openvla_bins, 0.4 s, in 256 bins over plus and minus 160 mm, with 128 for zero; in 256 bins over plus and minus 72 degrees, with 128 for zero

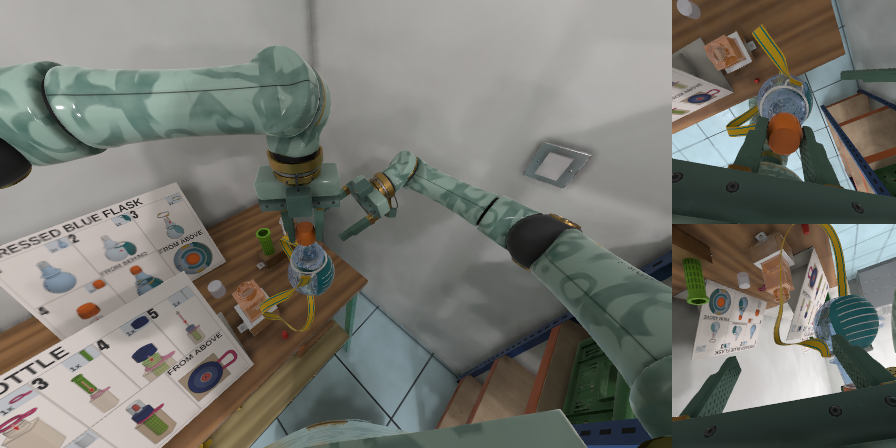R -4 -9 538, -82 57 1, 43 64 -64, 100. L -53 16 385, -1 71 70, 99 -7 9, 35. Base. Camera 1461, 0 -71 -71

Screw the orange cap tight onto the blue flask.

128 128 128 128 128 128 233 128 128 128 128 128 128 59 125 131 128
